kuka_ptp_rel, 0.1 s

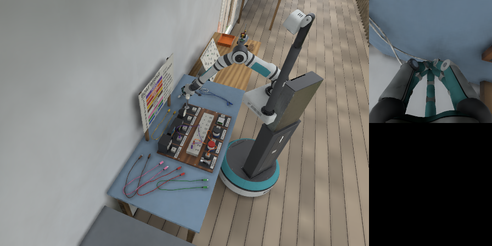R joints -48 57 88 -76 25 40, 598 450 849, 60 5 -80, 17 97 19, 8, tips 0 -12 146, 10 -3 146, 7 9 146, -7 11 146, -11 -5 146. Torso joints 734. Base. Camera -696 1257 2196, 55 -35 -76, -49 -87 4

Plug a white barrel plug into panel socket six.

PTP_REL {A1 0.01, A2 -0.47, A3 0.85, A4 -0.81, A5 -0.10, A6 0.88}
GRIP(0.0)
